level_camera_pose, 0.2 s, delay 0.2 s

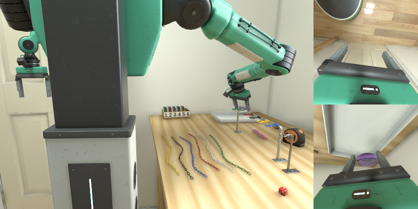R 510 271 1175, 33 91 24, -56 -1 83, 65. L -540 131 880, 0 100 0, -100 0 -1, 110. Base. Camera 333, 0 20 98, 100 1 0
R627568544533591524444499583065 L365533470500600500400500499110 B500500500

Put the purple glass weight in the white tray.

R627568544535590525443499582055
